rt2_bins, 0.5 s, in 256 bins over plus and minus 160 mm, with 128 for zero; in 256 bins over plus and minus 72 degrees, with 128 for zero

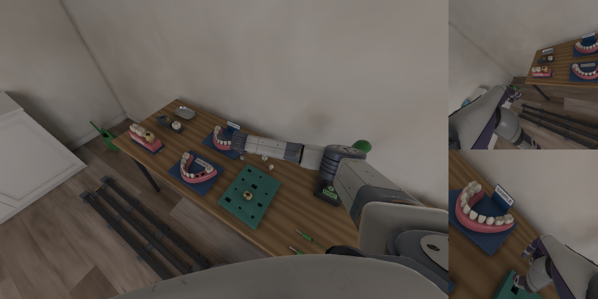R 604 -218 105, -4 -4 -100, 77 -63 0, 22, tips 15 21 124, 15 72 125, 6 44 74, -10 40 66, -22 39 60. L 372 457 498, 0 0 -100, -100 0 0, 96, tips 15 12 123, 21 -106 124, 4 -106 125, -13 -107 122, -28 -104 102. Base. Head -11 50. Camera 126 -15 745, 64 -12 -76, -19 -98 0

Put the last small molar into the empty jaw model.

0 140 48 118 123 133 110 197 128 128 128 128 128 128 128 128 128 128 128 128 128 128 128 128 128 128 128 128 128 0 128 128 128 128 128 128 128 128 128 128 128 128 128 128 128 128 128 128 128 128
